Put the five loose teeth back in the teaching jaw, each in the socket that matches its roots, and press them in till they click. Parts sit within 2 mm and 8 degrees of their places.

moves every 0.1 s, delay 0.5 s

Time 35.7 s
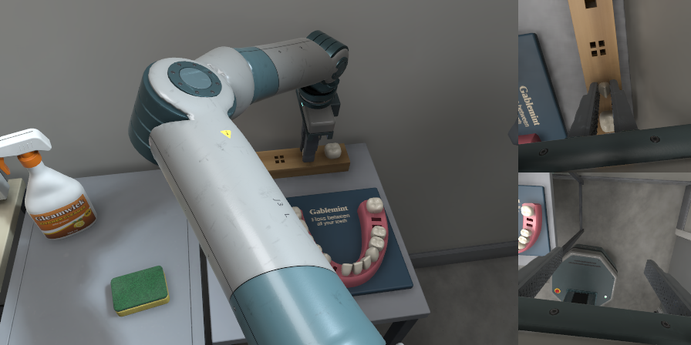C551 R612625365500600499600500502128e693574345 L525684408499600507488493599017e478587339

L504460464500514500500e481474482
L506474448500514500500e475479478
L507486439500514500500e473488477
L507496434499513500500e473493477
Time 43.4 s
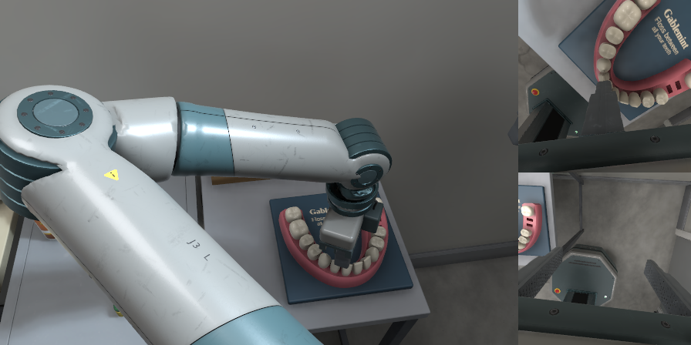C551 R612625365500600499600500502128e693574345 L534673339508600496541500591000e452578317

hold
L500505499
L500509499
L501513499
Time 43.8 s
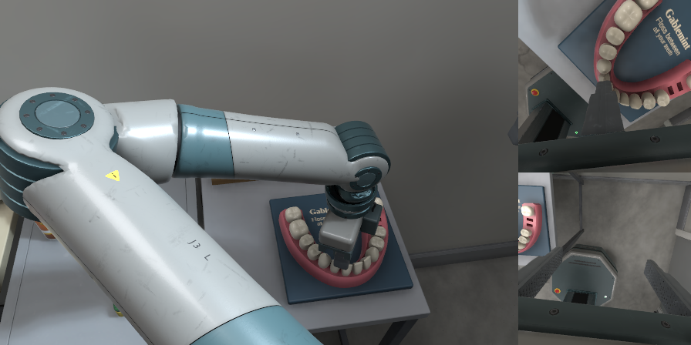C551 R612625365500600499600500502128e693574345 L534674339508600496541500591000e452579317

L501516499
hold
L501514499
L500508499
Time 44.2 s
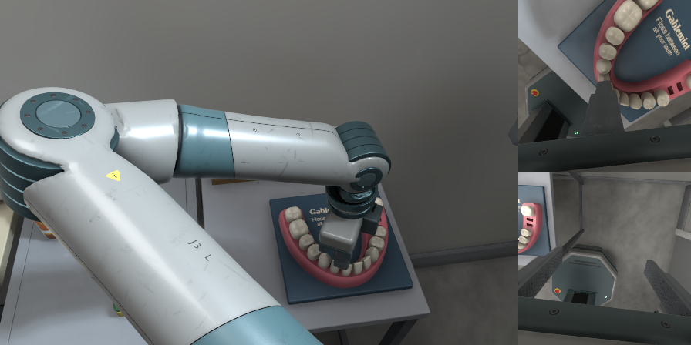C551 R612625365500600499600500502128e693574345 L534674339508600497541500591000e452579317

L500502499e499499499
L501500499
hold
hold
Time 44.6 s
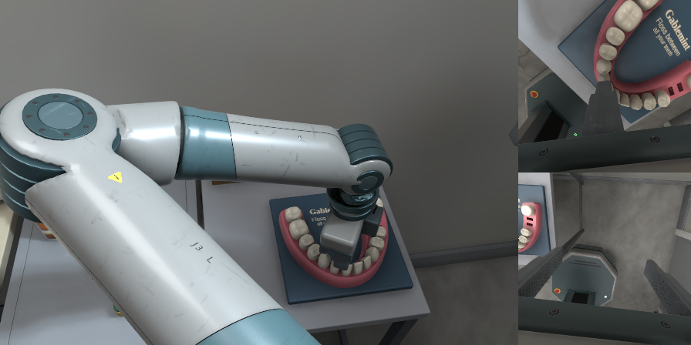C551 R612625365500600500600500502128e693575345 L534675339507600497541500591000e453579318

hold
hold
L501490502501498499500
L501480507501496500500
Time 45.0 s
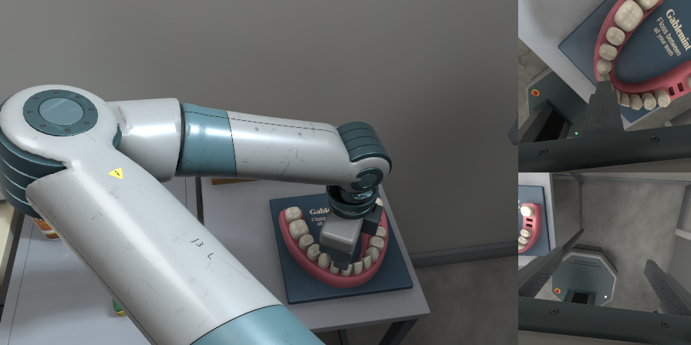C551 R612625365500600499600500502128e693575345 L534675339507600496541501591000e453578318

L502478523501492501500
L504484541502489502540
L505494556502487502540e521495520
L506500563502486502534e525498524
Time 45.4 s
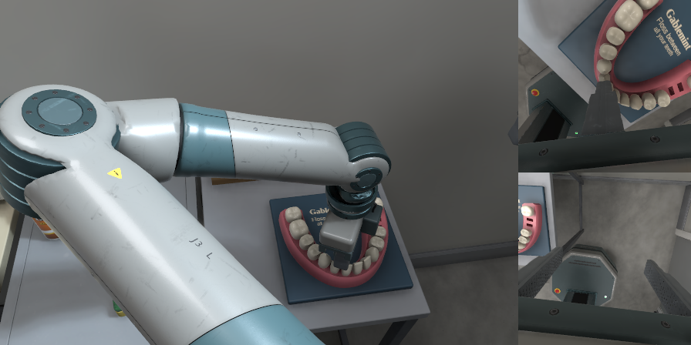C551 R612625365500600499600500502128e693574345 L534674339508600496540500592000e453578318

L505504565502486502500e528501526
L505504565503487502500e530504527
L505504565503487502500e530505526
L505504565504487502500e533507527
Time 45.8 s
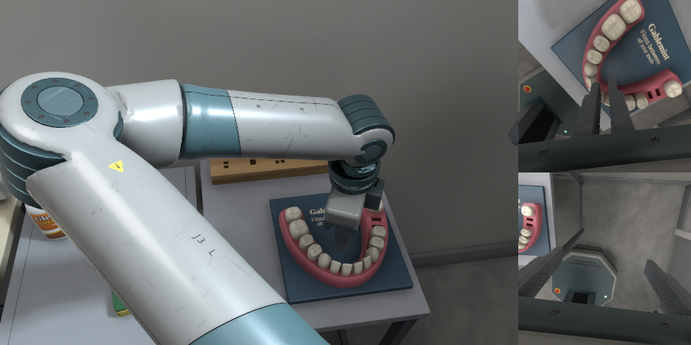C551 R612625365500600499600500502128e693574345 L535668351506600499529499596040e456575320

L505504565503486502500e535509527
L505504565503487502500e537510526
L505504561503487502500
L504504556504489502500
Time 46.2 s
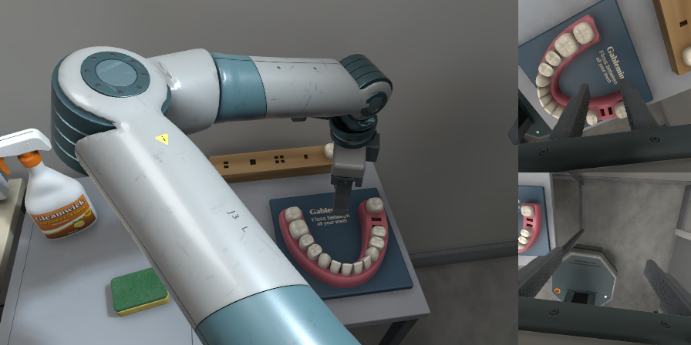C551 R612625365500600499600500502128e693574345 L537670374504600501513498599047e466575329

L503503543503491502500
L502501530503494501500
L501500516
hold
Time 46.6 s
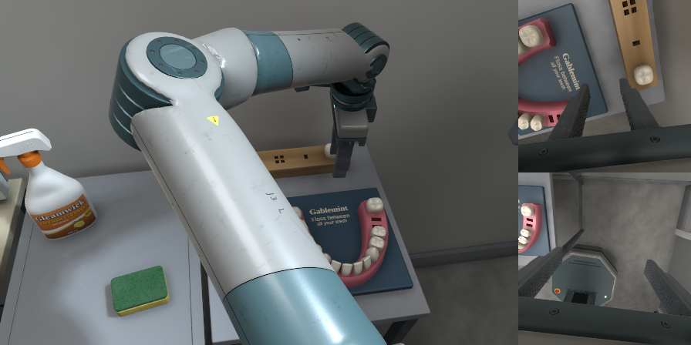C551 R612625365500600499600500502128e693574345 L538672397501600504497496600047e478578338

hold
hold
L500507499
L501514499e505509504
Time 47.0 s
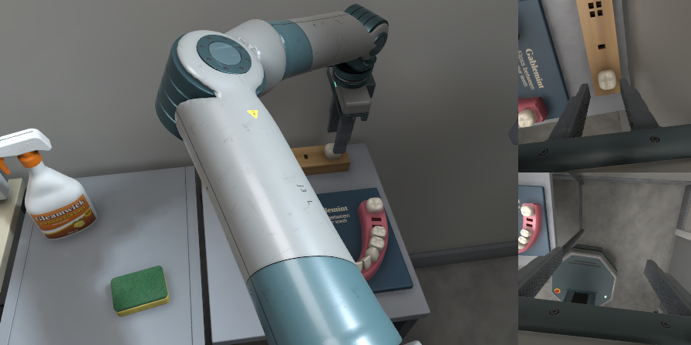C551 R613625365500600499600500502128e693574345 L539673410500600506488494599047e486581343

L500523498e506512505
L500525499
L500523499500499500500
L500517499
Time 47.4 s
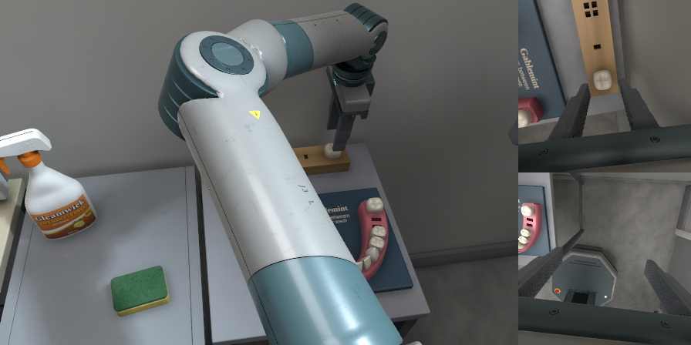C551 R612625365500600499600500502128e693574345 L539673410500600507488493599047e486582343

L500509499
hold
L500500499
L500499499500500500482
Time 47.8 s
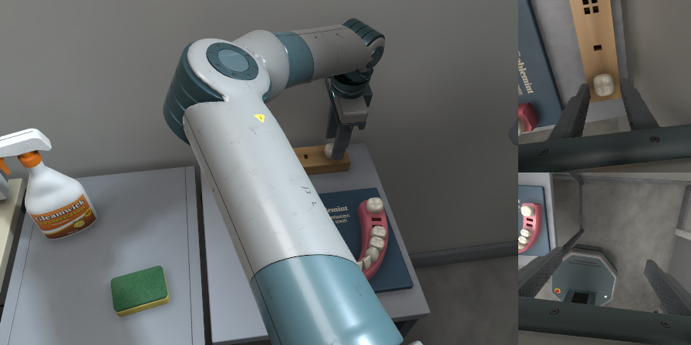C551 R613625365500600499600500502128e693574345 L539682410500600507488493599047e487586344

hold
hold
hold
L500497499
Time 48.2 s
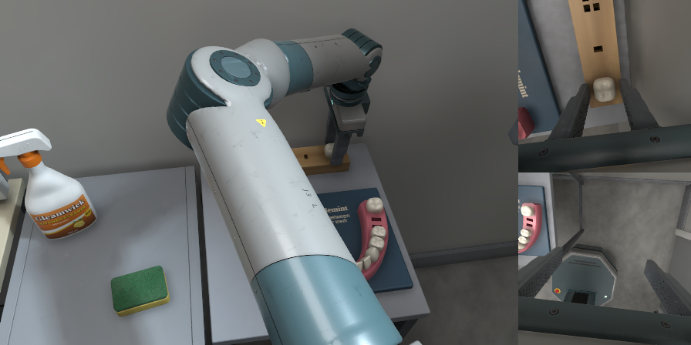C551 R612625365500600499600500502128e693574345 L539684410499600507487493599047e488587344

L500489499500500500497
L500480499
L500471499500495500500
L500468498500489501500
L501468496500483501500e504480498
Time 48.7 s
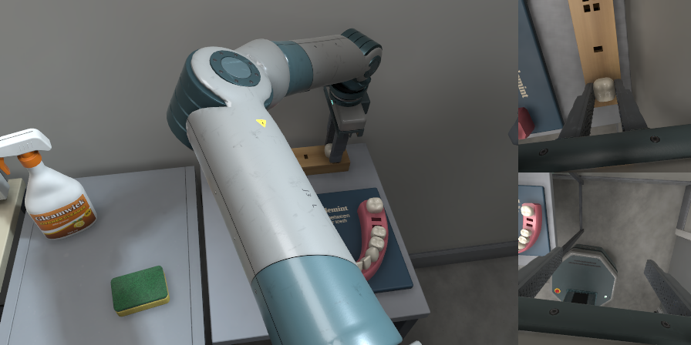C551 R612625365500600499600500502128e693574345 L539684410499600507487493599031e488587344

L502470493500480500500e504479498
L503474489500479500500
L504478486500479500500
L506483481500478500500
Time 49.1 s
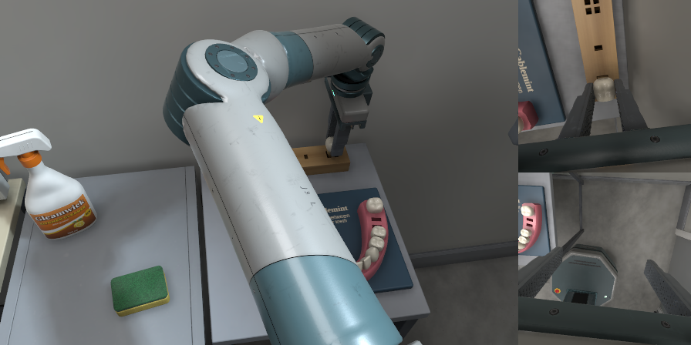C551 R612625365500600499600500502128e693574345 L539676410499600507482493598031e487583343

L508488477500478500500
L509492472500478500500
L510496469499479500500e500487496
L511498467499479500500e501488497
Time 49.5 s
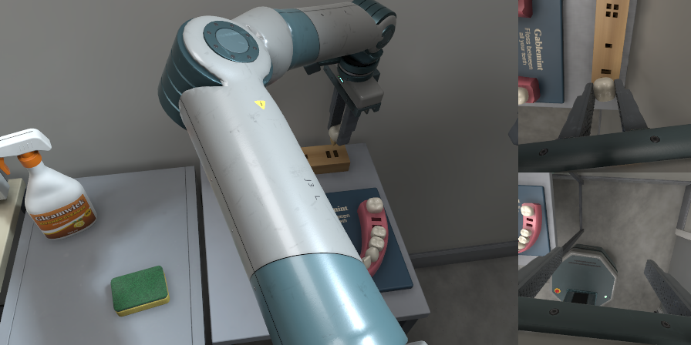C551 R613625365500600499600500502128e693574345 L540667407497600507459493591031e487575342

L511499466499479500500
L512499466500479500500
L511499466500478500500
L511499466500478500500
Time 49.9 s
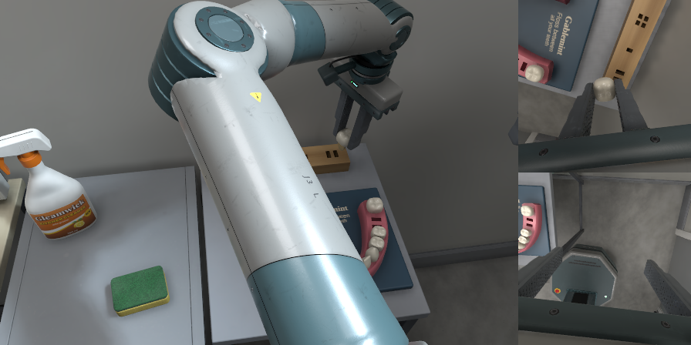C551 R612625365500600499600500502128e693574345 L543664399495600506436493576031e486570340

L511499466499478500500e504490498
L512499466499479500500
L512499466499479500500
L512500465500478500500
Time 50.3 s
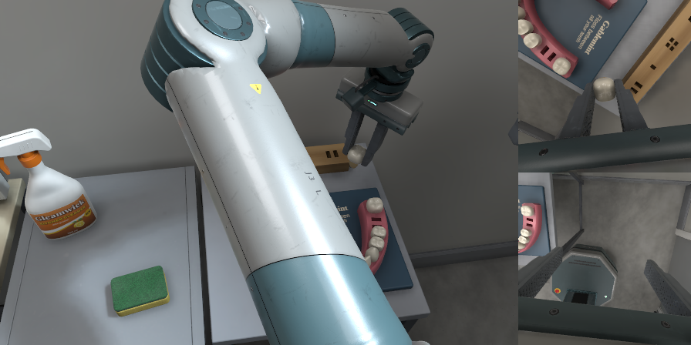C551 R612625365500600499600500502128e693574345 L547664387494600504418493557031e485566338

L511502466500479500500
L510503471500481499500
L508505477500484499500e506498502
L505504486499490500500e505498502
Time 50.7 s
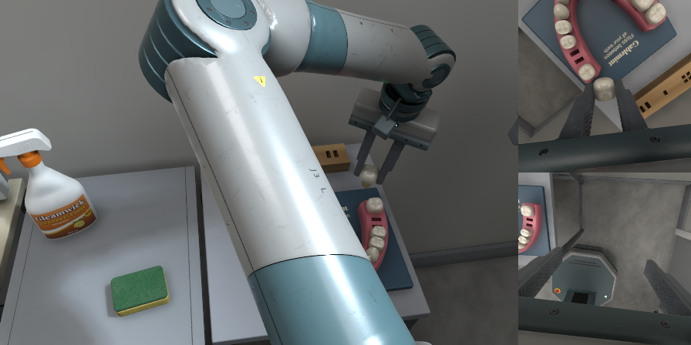C551 R613625365500600499600500502128e693574345 L551664375493600502406493534031e487562337

L502502493499495500500
hold
hold
hold
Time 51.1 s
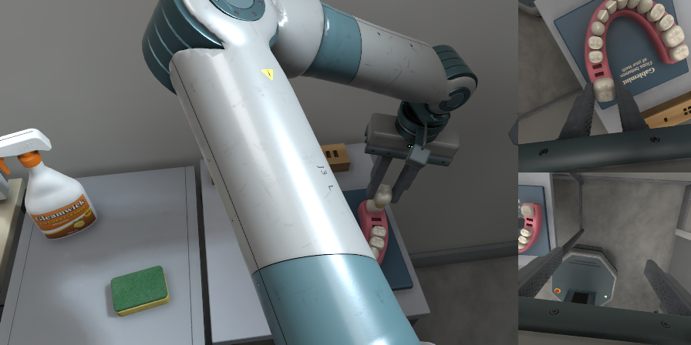C551 R613625365500600499600500502128e693574345 L554665365493600501401493511031e488560337

L499508499
L499517500501500500500
L499525500
L499526500
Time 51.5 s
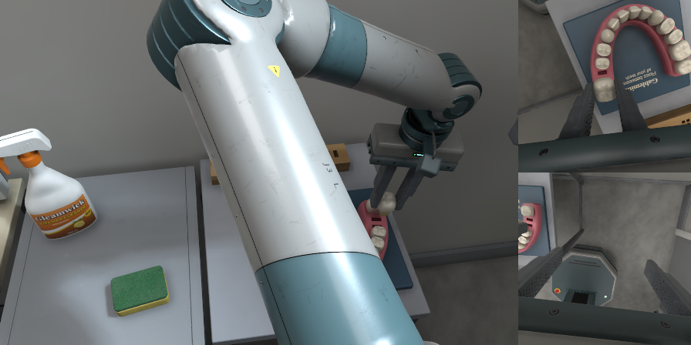C551 R613625365500600499600500502128e693574345 L555666364493600500400493506031e489559337

L500524499
L500520499
L500517499
L500514499e502508504
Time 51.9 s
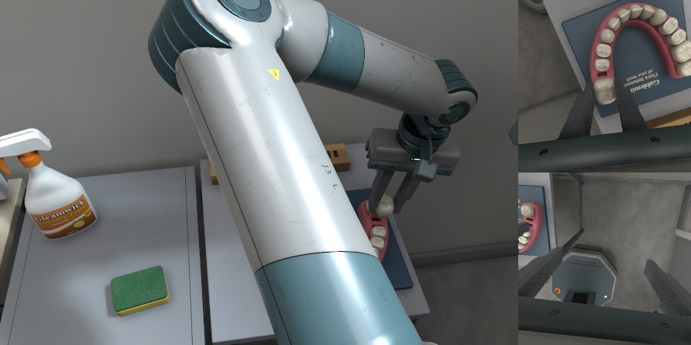C551 R613625365500600499600500502128e693574345 L555671364493600501400493506031e489562339

L500509499
hold
hold
L500503499500500500490
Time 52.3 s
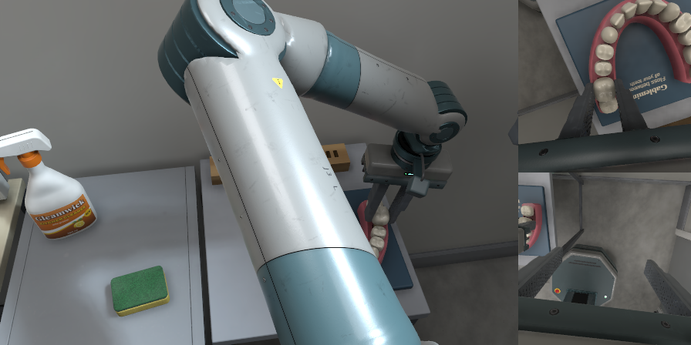C551 R613625365500600499600500502128e693574345 L555679364493600501400493506031e490567341

L500505499500500500490e495513502
L500511499500500500490e493519503
L500515499e493524504
L500516498
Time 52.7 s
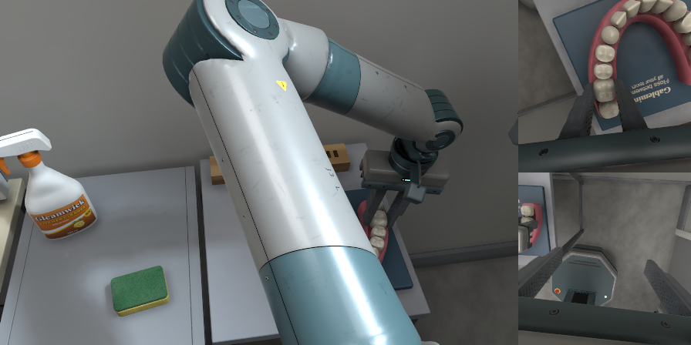C551 R613625365500600499600500502128e693574345 L555681364493600501400493506031e491568341

L500515498
L500510498
L500504498
L500500498
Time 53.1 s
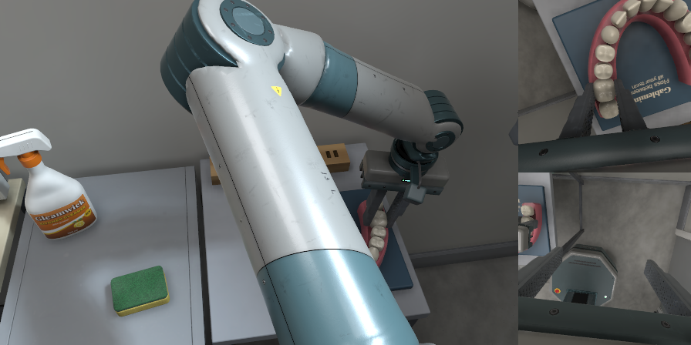C551 R612625365500600499600500502128e693574345 L555681364493600501400493507030e489571342

L500497498
hold
hold
hold
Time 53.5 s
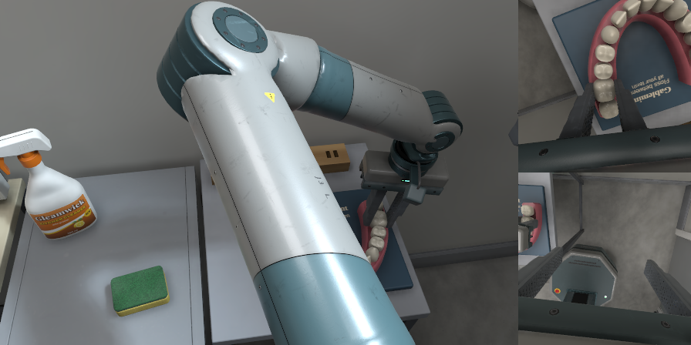C551 R612625365500600499600500502128e693575345 L555681364493600501400493507030e488572342

hold
hold
L500496499500500500511
hold
